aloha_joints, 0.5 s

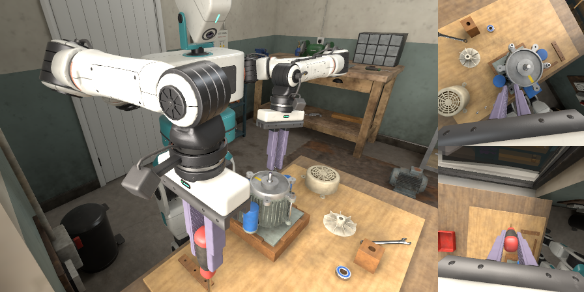R joints 120 31 -124 58 -60 90 99, 583 -299 261, 0 0 -100, -98 -18 0, 29. L joints 99 34 -89 118 94 -81 -107, 394 57 186, 12 -17 -98, -22 -96 14, 18. Torso joints 389. Base. Camera 808 -420 597, -73 49 -49, 57 82 -2
[1.734, 0.589, -1.558, 2.064, 1.632, -1.418, -1.874, 0.14, 2.087, 0.533, -2.156, 1.009, -1.040, 1.567, 1.736, 0.22, 0.389, 0.000, 0.000, 0.000]

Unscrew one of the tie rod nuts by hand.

[1.716, 0.590, -1.542, 2.060, 1.629, -1.428, -2.676, 0.07, 2.086, 0.533, -2.156, 1.010, -1.040, 1.566, 1.736, 0.00, 0.390, 0.000, 0.000, 0.000]
